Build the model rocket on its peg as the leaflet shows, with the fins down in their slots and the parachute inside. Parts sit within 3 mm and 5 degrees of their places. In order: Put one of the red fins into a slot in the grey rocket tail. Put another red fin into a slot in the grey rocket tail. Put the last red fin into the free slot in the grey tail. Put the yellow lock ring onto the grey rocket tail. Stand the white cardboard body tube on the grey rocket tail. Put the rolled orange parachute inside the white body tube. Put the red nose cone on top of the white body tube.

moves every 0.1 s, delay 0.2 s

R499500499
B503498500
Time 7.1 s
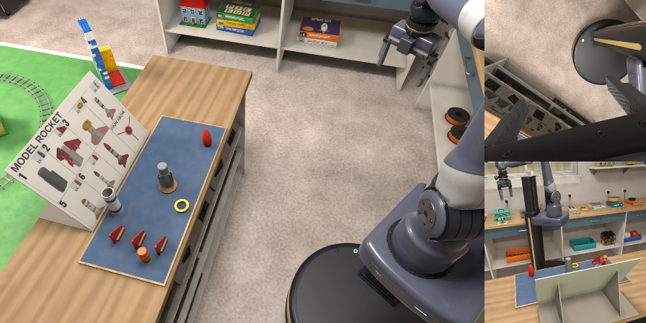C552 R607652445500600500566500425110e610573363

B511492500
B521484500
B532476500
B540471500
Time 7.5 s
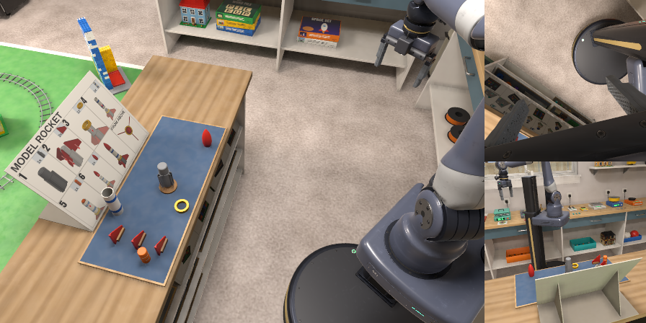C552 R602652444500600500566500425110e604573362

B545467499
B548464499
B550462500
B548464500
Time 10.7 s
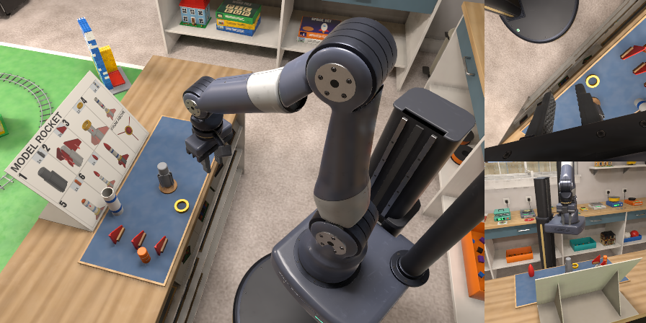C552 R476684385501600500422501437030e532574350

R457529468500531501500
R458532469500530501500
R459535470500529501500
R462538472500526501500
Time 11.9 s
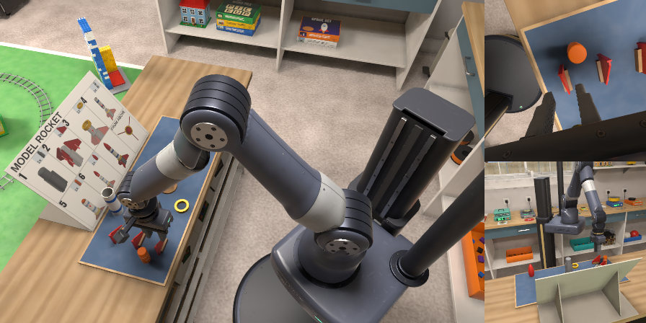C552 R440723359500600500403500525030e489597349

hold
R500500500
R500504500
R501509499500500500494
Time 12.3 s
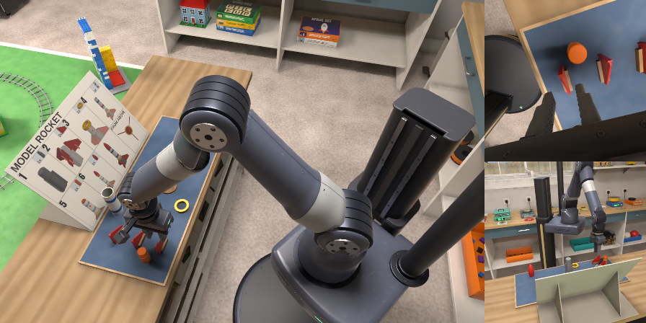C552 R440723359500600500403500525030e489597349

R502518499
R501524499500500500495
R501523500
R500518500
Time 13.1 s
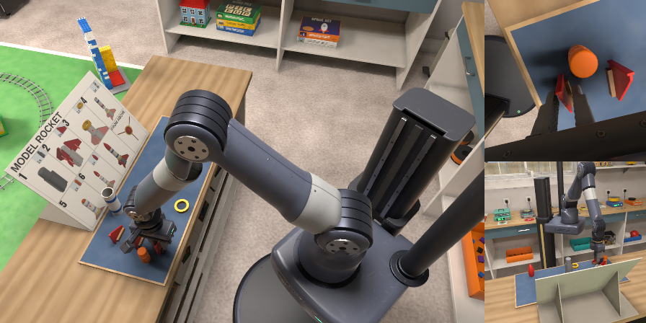C552 R441737359500600500403500525021e482605350

hold
R500499500500500500479
hold
hold
hold
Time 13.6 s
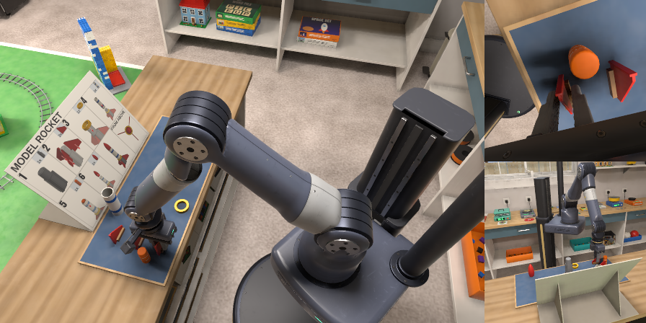C552 R441737359500600500403500525010e482605350

hold
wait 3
R502499500
hold
hold
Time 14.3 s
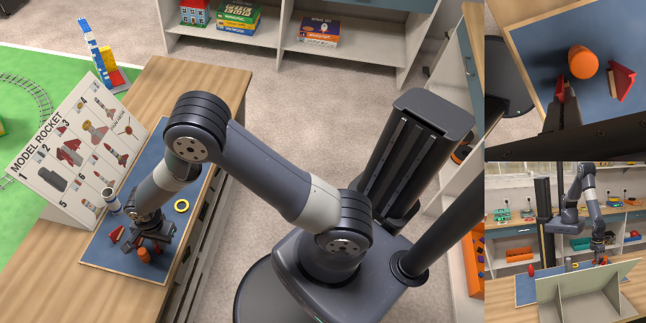C552 R441737359500600500403500525002e482605350

hold
R501494499
R501486501500502500500
R503475507500509500500
R505467517500518500500
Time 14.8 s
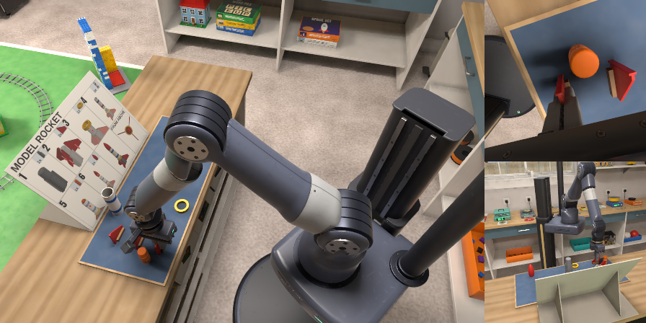C552 R441735359500600500403500526002e483603350

R507464530500529500500
R509466541500539500500
R510470546500544500500
R510473548500546499500
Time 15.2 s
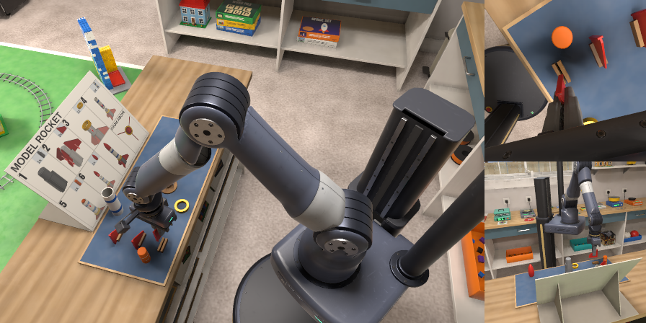C552 R443722368500600500418500557002e493594355

R510475550500548499500
R511478551501547499500
R512481553501544500500
R511487551501538500500
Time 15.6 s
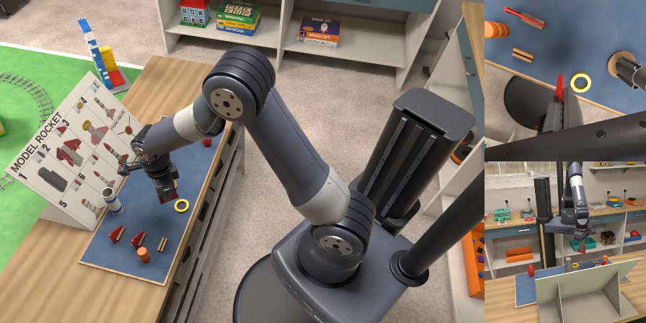C552 R447710390500600499474501597002e501591364

R507502538500526500500
R502517523500515499500
R498521510
R498515503501501500500
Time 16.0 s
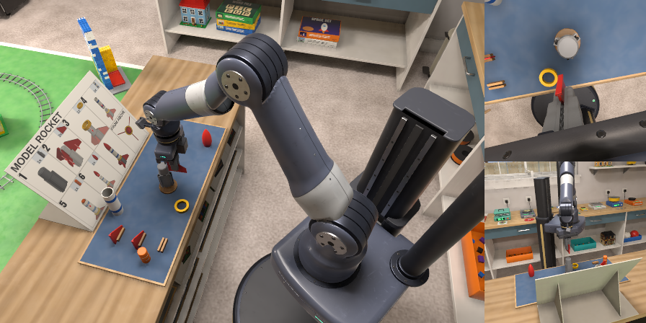C552 R451708409500600499523501597002e502594373

R499507499
R500502499
hold
hold
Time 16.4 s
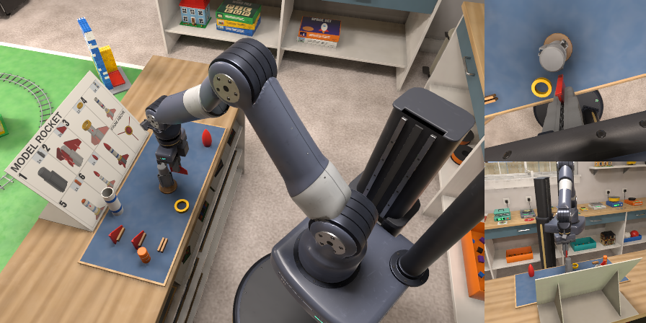C552 R450714410500600500525500597002e500597374

R500500499
R499501499
R497502500
R496502500501500501500
R497502500
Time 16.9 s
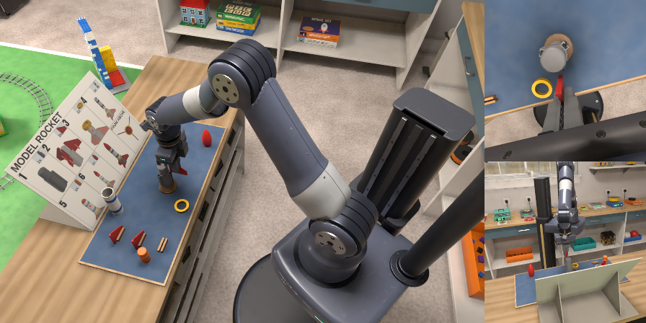C552 R450714410500600500525500597002e499597375

R498503500
R499503500
R500503500
R501503500
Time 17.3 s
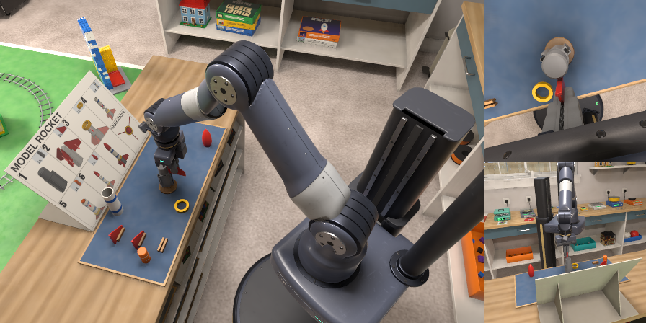C552 R448716411500600501525500597002e498598375

R501504500
R501504499
R500505499
R500505499
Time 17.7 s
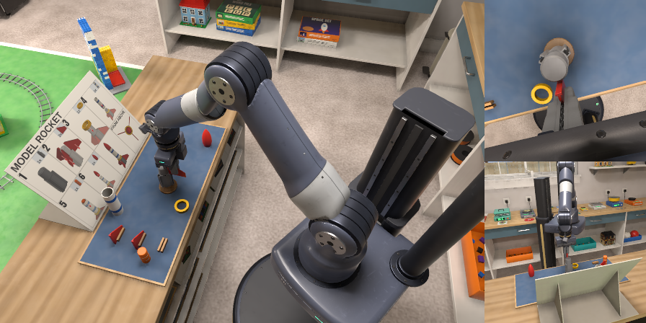C552 R449718411499600501525500597002e497599375

R500505500
R501504500
R501505500
R501505499
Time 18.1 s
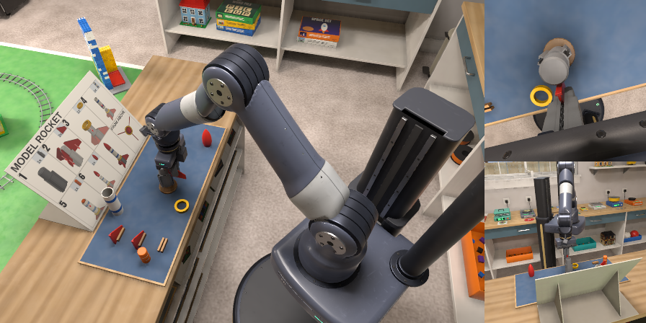C552 R448720411499600501525500597002e496601376

R500505499
R500505499
R501505499
R501505500
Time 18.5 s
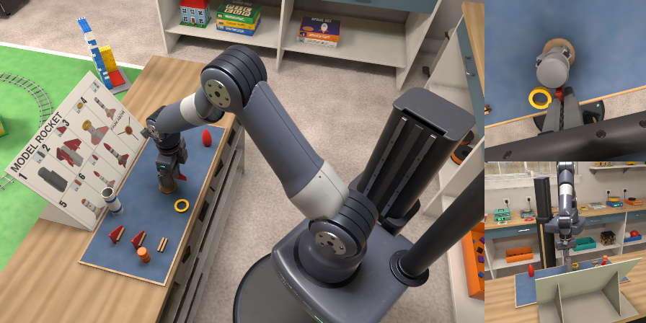C552 R448722411499600501525500597002e495602377

R501505500
R500505499
R500505499
R501505499
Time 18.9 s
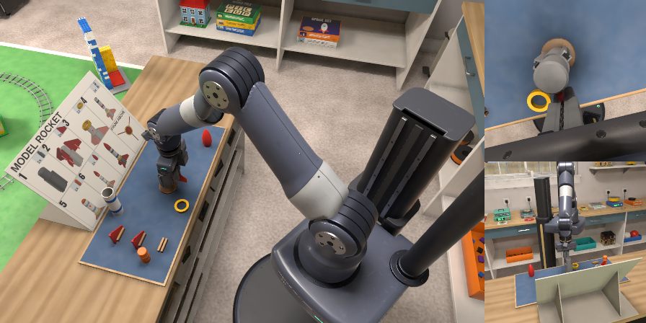C552 R448725411499600501525500597002e494603377

R501504500
R501504500
R501505500
R500505499
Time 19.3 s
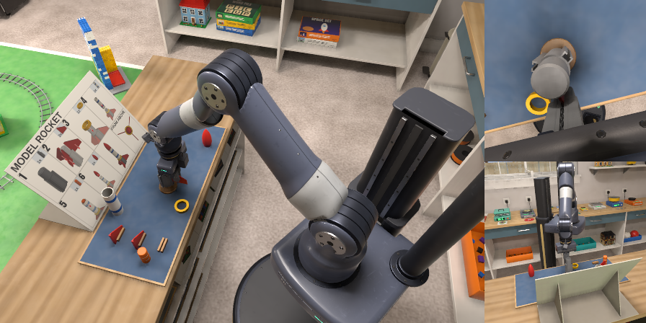C552 R448727411499600501525500597002e494605378

R500505499
R501505499
R501504500
R501503500
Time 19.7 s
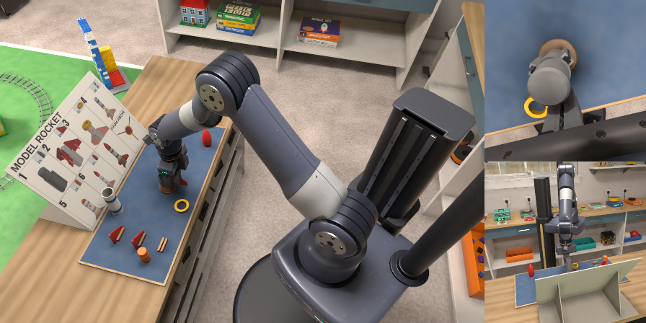C552 R448730411499600501525500597002e493606379

hold
R500500499
hold
hold
R501500499500500500514
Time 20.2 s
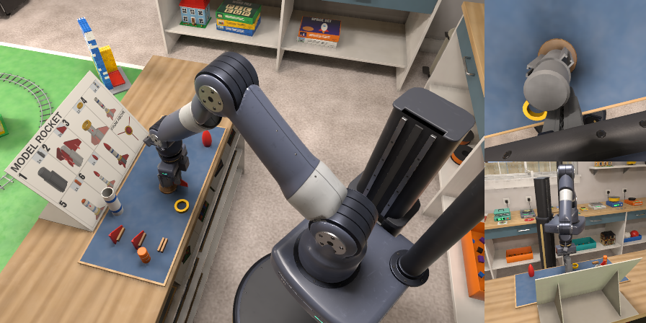C552 R448731411499600501525500597002e492607379

R501500500500500500513
hold
hold
R500498499
R500492499
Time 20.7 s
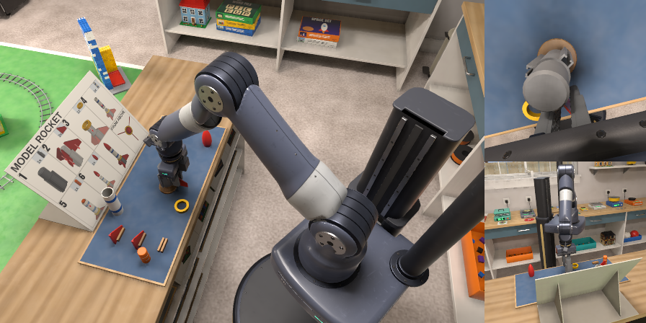C552 R448731411500600500525500597015e492607379

R501484499
R501473499
R500463498500499500504
R496456491500490500500
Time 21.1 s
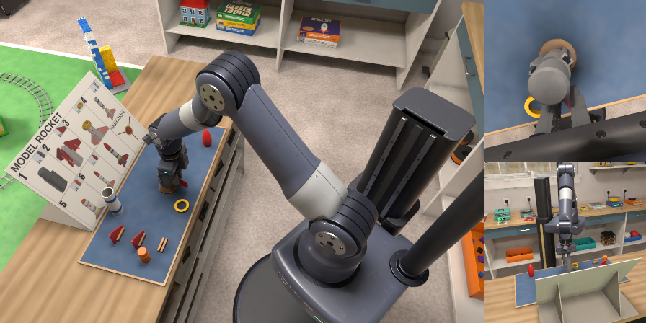C552 R449726411500600500525500597015e495603377

R491455481500480500509
R483471465500468500500
R476490452500458500505
R472503445500451499500
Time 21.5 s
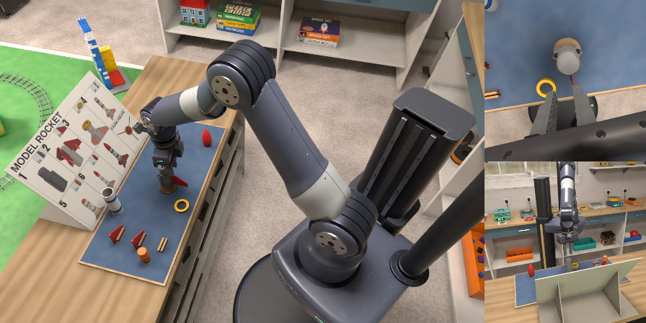C552 R446708405499600501505499600024e499594369

R473512446499449499500
R474519447499449500500
R475522450499452501500
R478525455500458500500
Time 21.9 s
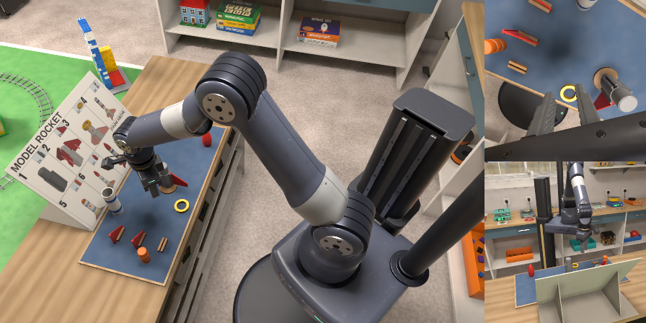C552 R434710382500600500436500577029e491597358

R482525464500468500500
R489522476499480500500
R496516490499491501500
R500508498
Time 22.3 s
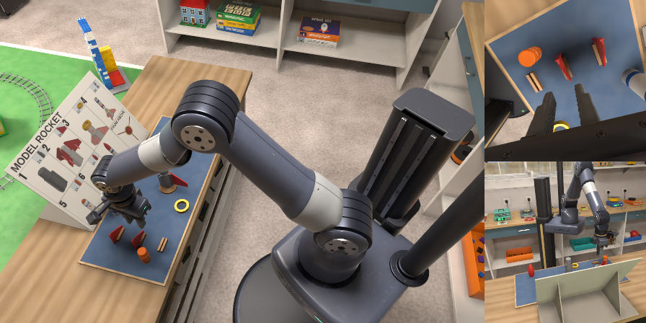C552 R425721364501600500405501530029e483604351

R501502500
hold
hold
R500503500
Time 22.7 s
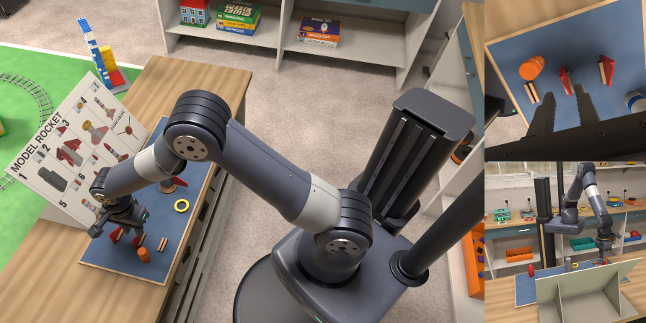C552 R424725363500600500403500526029e482605351

R500508501500500500495
R501516501
R501522500500500500496
R501521500
R501516500
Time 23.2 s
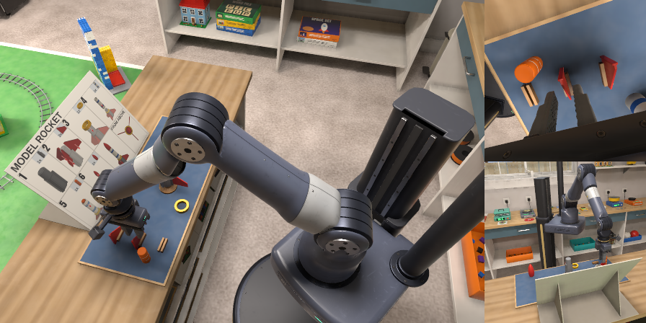C552 R424730363500600500403500526021e479609352

R501511500
R500506500
hold
R501500500
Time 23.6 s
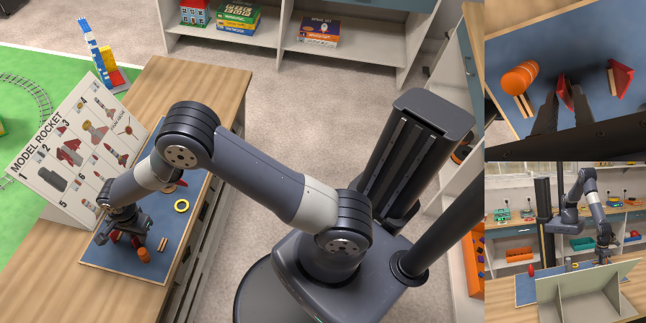C552 R424736363500600500403500526021e476613352

R501500500500500500479
hold
hold
hold
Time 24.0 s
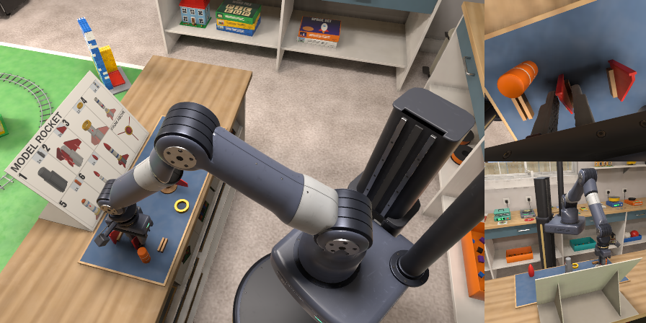C552 R424737363500600500403500526012e476613352

hold
hold
R501493500
R501485501500499500500
R502474505500497500500
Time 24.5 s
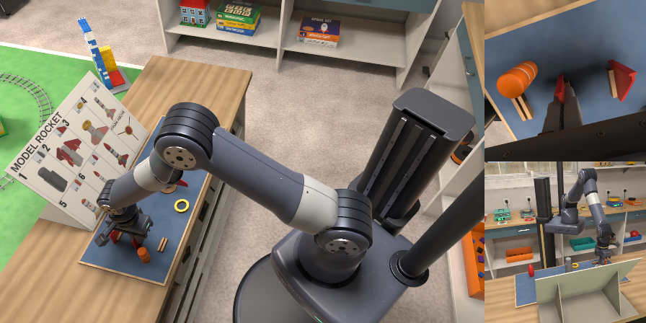C552 R424737363500600500403500526002e477612352

R503464513500495500500
R506461526500493500500
R508462538500490500500
R509465546500488500500
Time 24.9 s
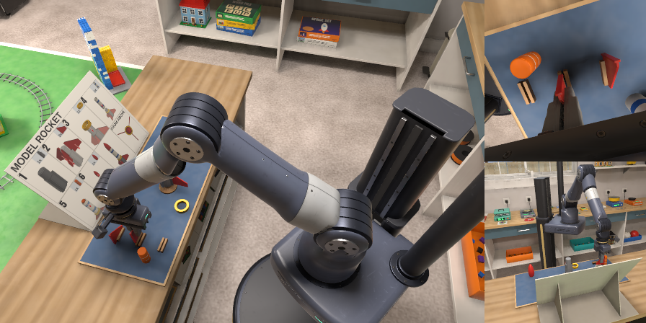C552 R425725367500600500402500521002e483604354

R509471549500487500500
R509475552501487500500
R510478553501487500500
R511483553500487500500
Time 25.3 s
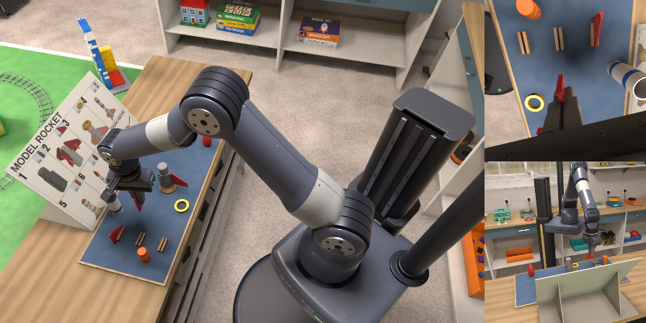C552 R428710388500600499400500502002e491600364

R511487554500487500500
R510492556500488500500
R510500553501490500500
R508515535501493500500
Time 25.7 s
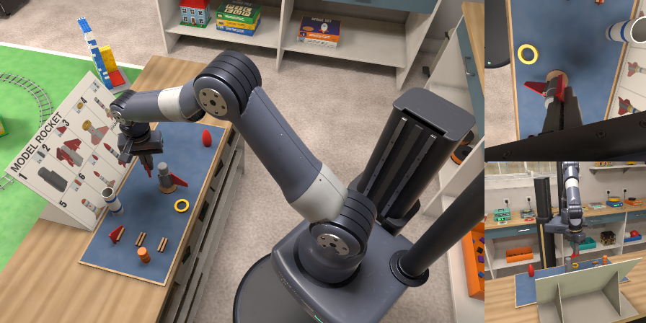C552 R433704412500600499401500483002e494602375

R505525516501496500500
R502524503
R502516498
R501508497500500500500
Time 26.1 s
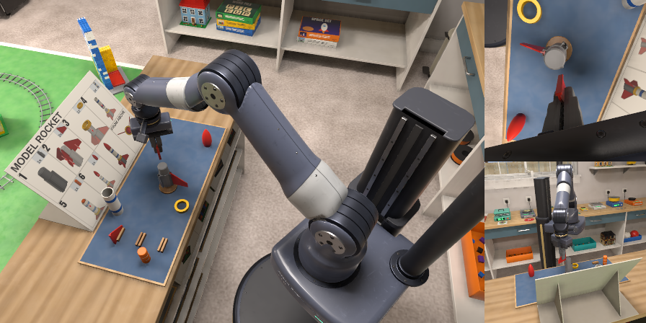C552 R435711425500600500403500474002e492608381

hold
hold
hold
hold
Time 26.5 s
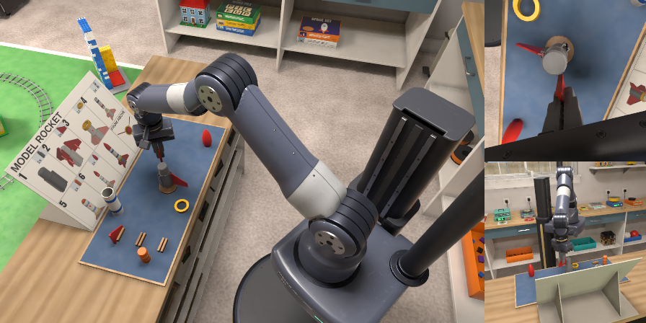C552 R436714424500600500403500474002e492609382

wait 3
R501499498
R501501497
R501503497
R501504497
R501503498
R501502499
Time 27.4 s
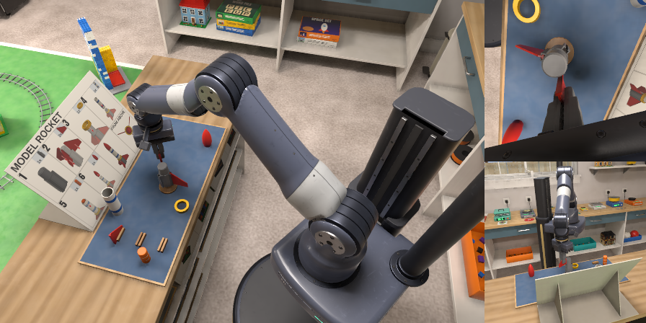C552 R436715423500600500403500474002e492609381

R501503499
R501503499
R501504499
R501504500
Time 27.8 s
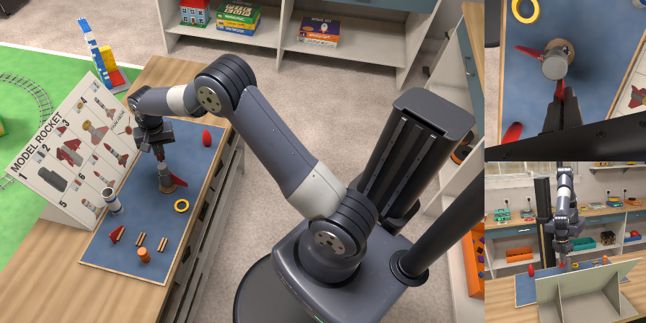C552 R436716423500600500403500474002e491610382

R501505500
R500505499
R500505499
R501504499
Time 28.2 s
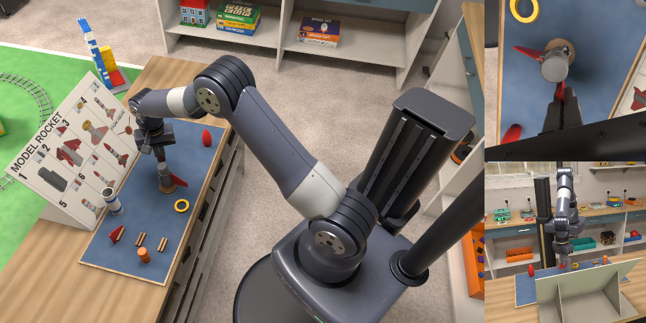C552 R436719423500600500403500474002e491611382

R501504500
R501504500
R500504499
R501505499
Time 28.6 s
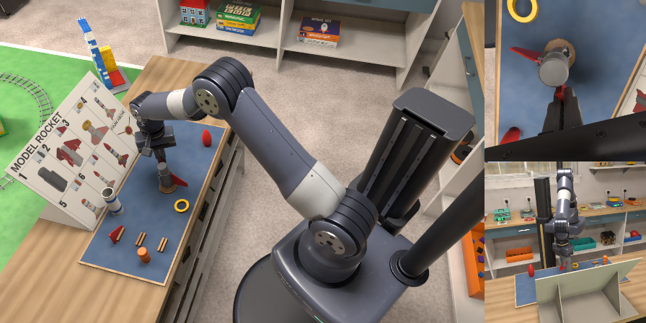C552 R436721423500600500403500474002e490612383

R501505499
R501505499
R500504499
R500504500
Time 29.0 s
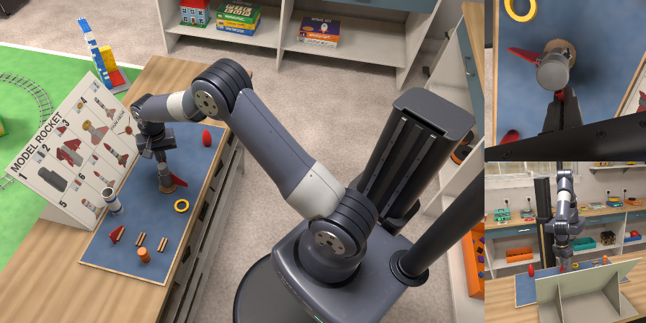C552 R436723423500600500403500474002e489613383

R500504500
R501505499
R501505499
R501505499
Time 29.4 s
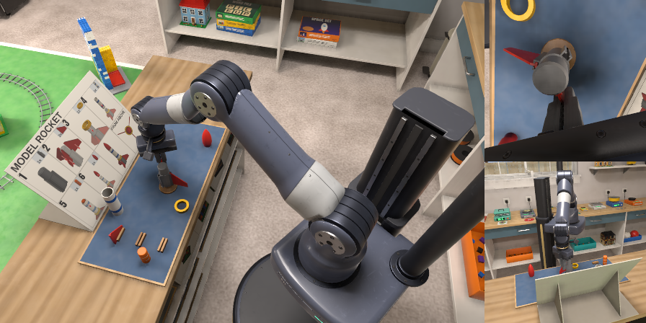C552 R436725423500600500403500474002e489615384

R501504500
R501504499
R500504499
R500505499
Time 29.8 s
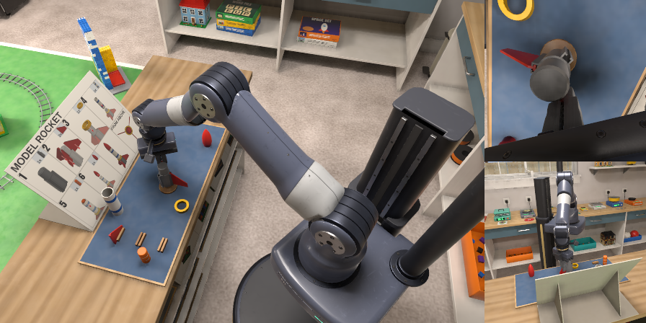C552 R436728423500600500403500474002e488616384

R500504500
R501504500
hold
R501501499
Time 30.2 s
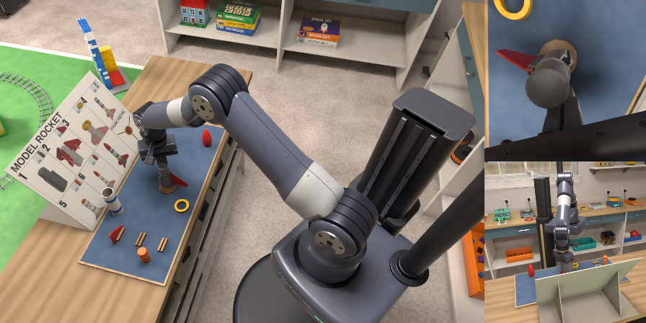C552 R436730423500600500403500474002e487617384

hold
hold
R501499499500500500514
R501499499500500500513
